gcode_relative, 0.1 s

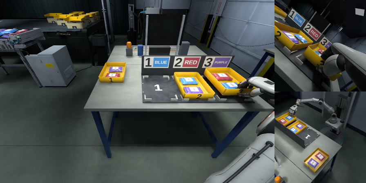R 642 -532 74, 46 5 -89, 86 21 46, 0, tips 22 60 175, 29 81 177, 6 76 177, -17 74 172, -39 77 154. Base. Head 0 38. Camera 28 154 568, 79 0 -62, 0 -100 0

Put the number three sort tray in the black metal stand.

G91 G1 X-1.5 Y0.7 Z-5.0 A0.3 B0.1 C0.0 S0.0
